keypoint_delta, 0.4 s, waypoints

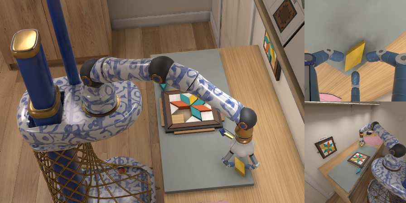R 237 1381 1015, 0 100 0, 96 0 29, 47, tips 0 -32 132, 27 15 132, -27 16 132. Base. Camera 2230, -5 71 70, 100 7 0

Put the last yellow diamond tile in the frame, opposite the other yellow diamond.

R501512498504501500496501497t500500500i500500500m500500500 B500500500
